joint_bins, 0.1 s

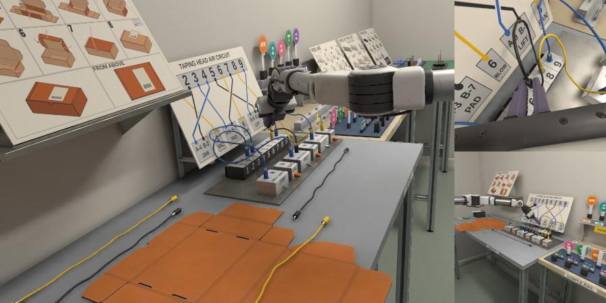R joints -22 88 92 67 90 42 0, 977 -245 121, 50 -52 -70, -71 -70 1, 10. Torso joints 665. Base. Camera 405 953 458, 50 -81 -30, -86 -50 -9

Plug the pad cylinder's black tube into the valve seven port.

130 124 128 123 127 125 132 0 128 128 128 128
